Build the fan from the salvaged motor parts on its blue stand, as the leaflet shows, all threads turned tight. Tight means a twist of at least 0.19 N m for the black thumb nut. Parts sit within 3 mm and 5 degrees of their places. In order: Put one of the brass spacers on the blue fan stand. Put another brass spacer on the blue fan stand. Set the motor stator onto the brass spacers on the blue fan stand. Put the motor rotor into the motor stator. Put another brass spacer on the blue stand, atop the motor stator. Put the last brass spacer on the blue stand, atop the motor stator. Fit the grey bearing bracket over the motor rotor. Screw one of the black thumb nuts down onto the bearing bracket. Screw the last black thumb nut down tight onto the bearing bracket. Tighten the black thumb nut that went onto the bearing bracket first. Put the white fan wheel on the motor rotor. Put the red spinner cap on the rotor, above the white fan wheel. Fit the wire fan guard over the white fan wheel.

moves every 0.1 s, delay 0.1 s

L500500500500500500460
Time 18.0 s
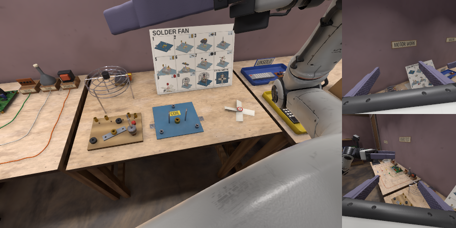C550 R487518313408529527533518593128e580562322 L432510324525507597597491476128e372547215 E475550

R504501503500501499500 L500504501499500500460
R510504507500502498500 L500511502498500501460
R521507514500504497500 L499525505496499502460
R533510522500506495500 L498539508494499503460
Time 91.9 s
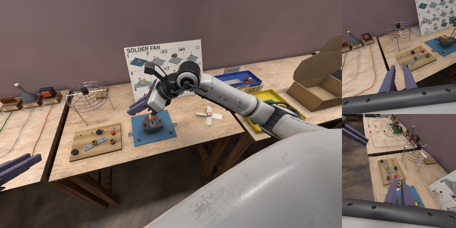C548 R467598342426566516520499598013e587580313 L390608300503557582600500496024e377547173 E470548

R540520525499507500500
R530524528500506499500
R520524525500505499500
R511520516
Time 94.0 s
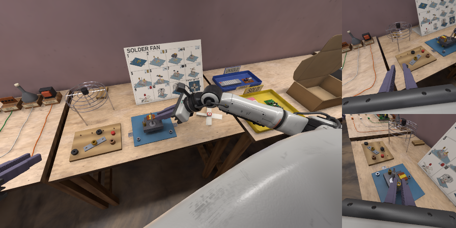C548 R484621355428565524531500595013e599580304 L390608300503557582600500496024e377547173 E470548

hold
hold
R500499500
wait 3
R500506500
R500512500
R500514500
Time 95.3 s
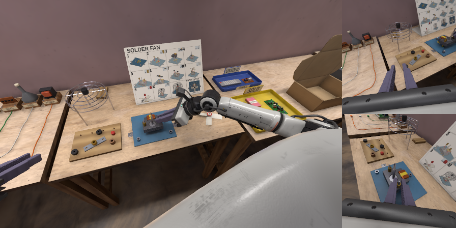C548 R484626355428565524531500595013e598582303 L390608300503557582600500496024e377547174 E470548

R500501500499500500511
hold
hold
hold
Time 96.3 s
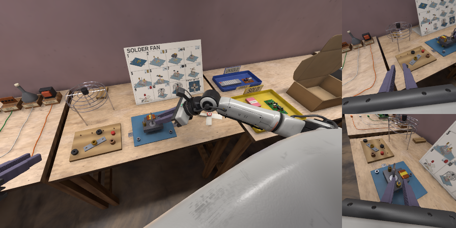C548 R484626355428565523531500595024e598582303 L390608300503557582600500496024e377547173 E470548

R499471493501498500500
R485465492501496501507
R474460490500495501500
R467458489500494502500
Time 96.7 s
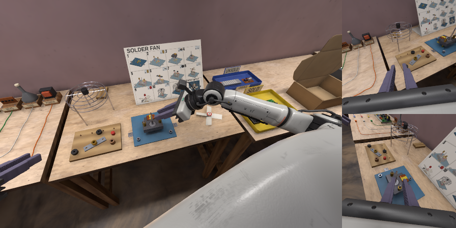C548 R482613352427565521528500596024e597578307 L390608300503557582600500496024e377547173 E470548

R462460487500493502500
R458465486500492502500
R454473485501493502500
R450482484501493502500
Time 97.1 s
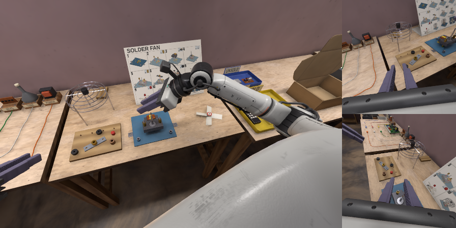C548 R467598347424563514518500598031e586580314 L390608300503557582600500496024e377547173 E470548

R448494484500494503500
R448506484500494503500
R452519484500493502500
R456530485500493502500
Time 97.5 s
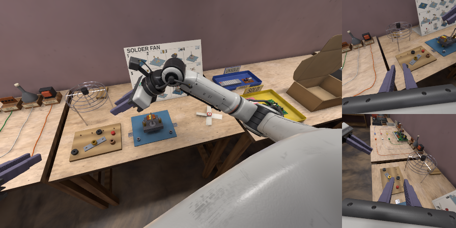C548 R442595338420560506507500600031e561584318 L390608300503557582600500496024e377547173 E470548

R461538488501493503500
R466544489501493503500
R470546490500494503500
R473544491500495502500
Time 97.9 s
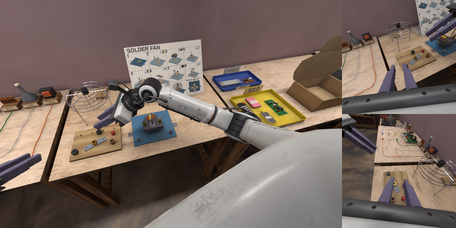C548 R425612333418558497496500600031e550590314 L390608300503557582600500496024e377547173 E470548

R480536493500496501500
R487524495500498501500
R495512498500499501500
hold
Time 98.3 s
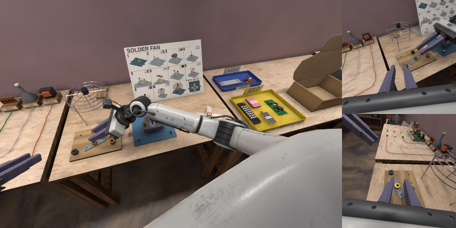C548 R418624330418556492491500600031e544592311 L390608300503557582600500496024e377547173 E470548

hold
R500500501
hold
R499501500
R496506500
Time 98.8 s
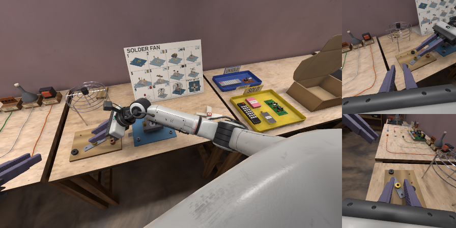C548 R417625330418556492490500600031e544592310 L390608300503557582600500496024e377547173 E470548

R492512499
R491516499
R492517500
R494516500
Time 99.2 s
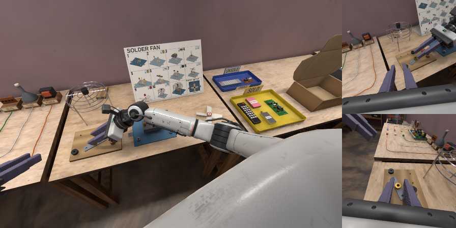C548 R415630330418556492490500600031e541593309 L390608300503557582600500496024e377547173 E470548

R497513500
R499507500
hold
R500501500
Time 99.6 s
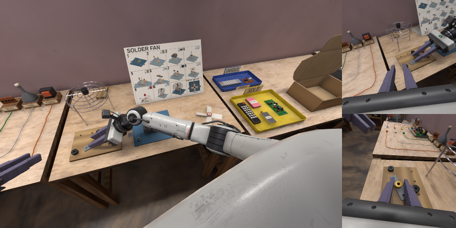C548 R413635330417556492490500600031e538594308 L390608300503557582600500496024e377547173 E470548

R500501500500500500483
hold
hold
hold
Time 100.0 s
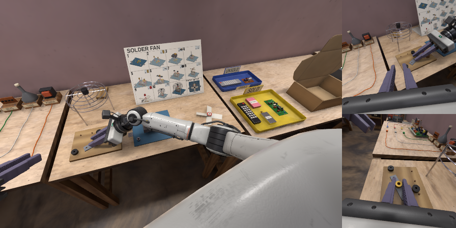C548 R413635330417556492490500600021e538594307 L390608300503557582600500496024e377547173 E470548

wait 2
R501488500
R503476501e505498504
R511466504500503500500
R520462507500505500500
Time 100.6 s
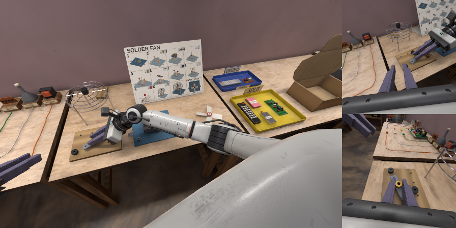C548 R413630330418556492491500600021e539593308 L390608300503557582600500496024e377547173 E470548

R526458510500507500500
R529457511500507500500
R533460512500507500500
R537465514499508501500
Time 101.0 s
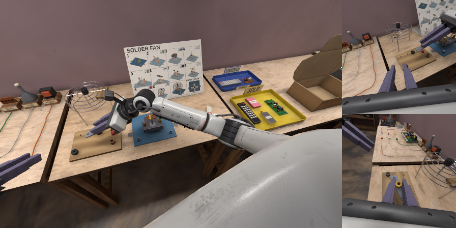C548 R424613334417556501501499600021e550591313 L390607300503557582600500496024e377547173 E470548

R543474516499508501500
R547484516500507500500
R550492517500507500500
R551498518500508500500
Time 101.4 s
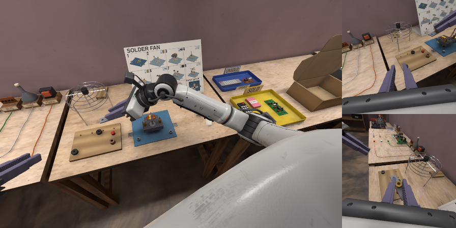C548 R442601341418556511512500599021e566588314 L390607300503557582600500496024e377547173 E470548

R552501518500508500500
R550501518500507500500
R545501516500506500500
R537502513500505500500
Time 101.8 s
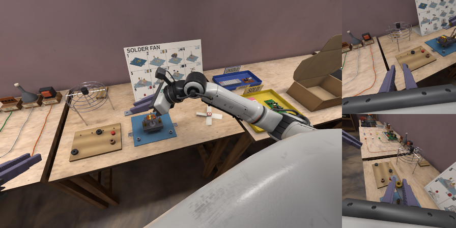C548 R467600349420556521525500597021e591582309 L390607300503557582600500496024e377547173 E470548

R522507508
R509511503
R502509501
hold
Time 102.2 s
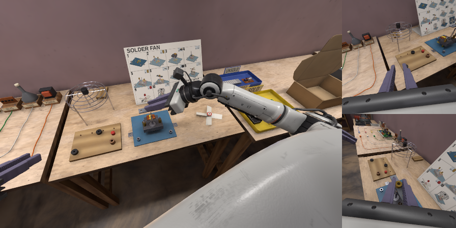C548 R475603352420555524528500596021e597579306 L390607300503557582600500496024e377547173 E470548

hold
hold
R500504500
R500508499499501499500
R500509499
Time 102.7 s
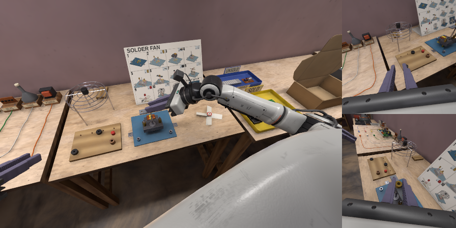C548 R476605352420556524528500596021e597580306 L390607300503557582600500496024e377547173 E470548

R500509500
R500512500
R500514500
R500514500
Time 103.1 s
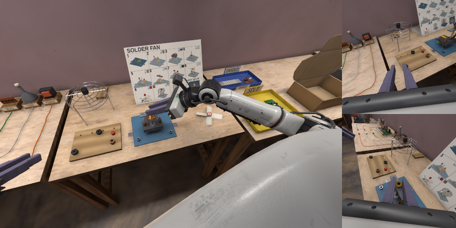C548 R475610352421557524529500596021e596582304 L390607300503557582600500496024e377547173 E470548

R500511500
R500506500
hold
hold
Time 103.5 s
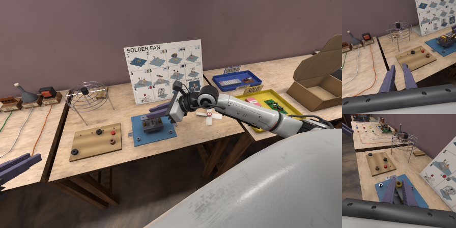C548 R476614352421557524529500596021e596583304 L390607300503557582600500496024e377547173 E470548

R500501500
R500503500
R500505499
R500506500
R500508500
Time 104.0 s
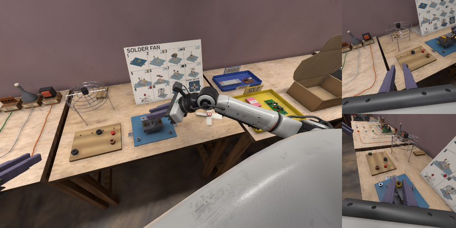C548 R475615352421557524529500596021e596583303 L390607300503557582600500496024e377547173 E470548

R500508500
hold
hold
hold
